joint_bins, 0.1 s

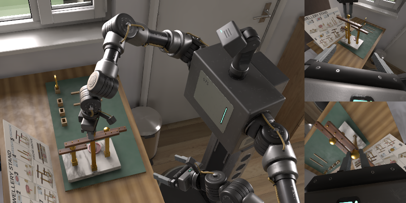R joints 122 9 -124 82 -67 35 -161, 589 -135 320, 0 0 -100, 63 78 0, 25. L joints 87 67 -78 144 -34 -4 -89, 416 141 357, 33 -83 -46, -94 -30 -13, 110. Torso joints 799. Base. Camera 886 645 1503, -38 -53 -76, -87 49 9

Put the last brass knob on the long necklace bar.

127 128 128 128 128 127 128 33 128 128 128 128 128 128 128 255 128 128 128 128
